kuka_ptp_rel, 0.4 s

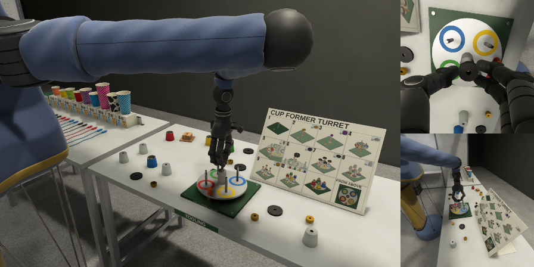R joints 99 65 -116 116 -73 -5 -43, 620 -440 155, 0 -1 -100, -100 -5 0, 27, tips 0 -25 176, 15 25 178, -15 24 178. Torso joints 835. Base. Camera -248 -944 710, 75 53 -40, 57 -82 -2

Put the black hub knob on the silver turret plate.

PTP_REL {A1 -0.83, A2 -0.53, A3 -0.12, A4 -0.43, A5 0.46, A6 -0.71, A7 0.11}
GRIP(12.6)
